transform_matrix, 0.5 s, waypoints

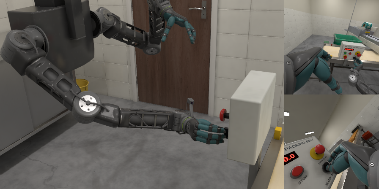R 750 -99 937, 100 -1 1, -1 -95 30, 10, tips 18 33 125, 21 60 124, 4 56 125, -12 53 121. L 462 200 1149, 20 -62 -76, -96 -29 -1, 96, tips 15 12 123, 21 -106 124, 4 -106 125, -13 -107 122. Base. Camera 997 -997 1482, -47 78 -40, 87 49 -6
right matrix: -0.005 -0.009 1.000 0.750 0.300 -0.954 -0.007 -0.099 0.954 0.300 0.007 0.937; gripper: 0.010; thumb: 0.018 0.033 0.125; index: 0.021 0.060 0.124; middle: 0.004 0.056 0.125; ring: -0.012 0.053 0.121
left matrix: 0.218 -0.956 0.195 0.462 -0.731 -0.292 -0.616 0.200 0.647 -0.009 -0.763 1.149; gripper: 0.096; thumb: 0.015 0.012 0.123; index: 0.021 -0.106 0.124; middle: 0.004 -0.106 0.125; ring: -0.013 -0.107 0.122
base: 0.000 0.000 0.000

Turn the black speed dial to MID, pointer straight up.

right matrix: -0.004 -0.009 1.000 0.674 0.296 -0.955 -0.007 -0.100 0.955 0.296 0.007 0.936; gripper: 0.046; thumb: 0.015 0.016 0.124; index: 0.021 0.078 0.125; middle: 0.004 0.078 0.125; ring: -0.013 0.077 0.122
left matrix: 0.218 -0.956 0.195 0.461 -0.731 -0.292 -0.616 0.200 0.647 -0.008 -0.763 1.149
